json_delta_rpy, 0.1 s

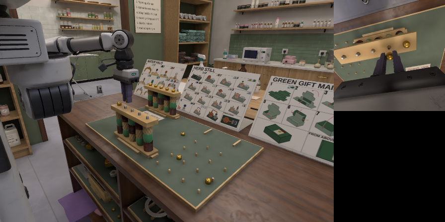R 528 86 198, 0 0 -100, -1 100 0, 18. Base. Camera 137 -560 431, 64 68 -36, 73 -68 1

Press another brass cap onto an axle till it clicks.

{"arm": {"grip": 0.07}}
